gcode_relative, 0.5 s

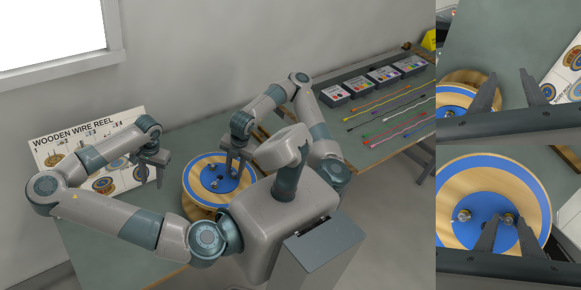R 377 -95 1024, 0 0 -100, -87 -48 0, 37. L 453 216 1068, 0 0 -100, 78 63 -1, 48. Base. Camera -363 559 2115, 57 -43 -69, -54 -84 8

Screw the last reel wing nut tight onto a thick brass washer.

T1 G91 G1 X-0.4 Y0.2 Z-0.3 A-0.1 B-0.1 C-58.7 S7.7
